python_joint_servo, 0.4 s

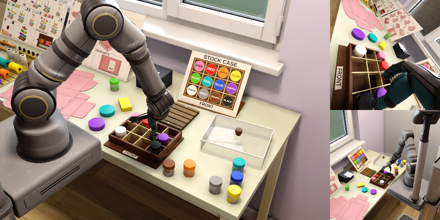R joints 38 36 6 122 69 35 -144, 404 -94 93, 2 -2 -100, 68 74 0, 60, tips 13 3 105, 18 75 105, 3 75 105. Torso joints 582. Base. Camera -359 -742 894, 64 50 -58, 63 -78 2
arm.servo_j([0.670, 0.625, 0.110, 2.133, 1.209, 0.609, -2.519])
arm.gripper.move(0.060)
arm.move_thumb(0.013, 0.003, 0.105)
arm.move_index(0.018, 0.075, 0.105)
arm.move_middle(0.003, 0.075, 0.105)
torso.move(0.582)
base.move(0.000, 0.000, 0.000)

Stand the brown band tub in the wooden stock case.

arm.servo_j([0.843, 0.748, -0.035, 1.974, 1.042, 0.803, -2.556])
arm.move_thumb(0.013, 0.002, 0.105)
arm.move_middle(0.004, 0.075, 0.105)
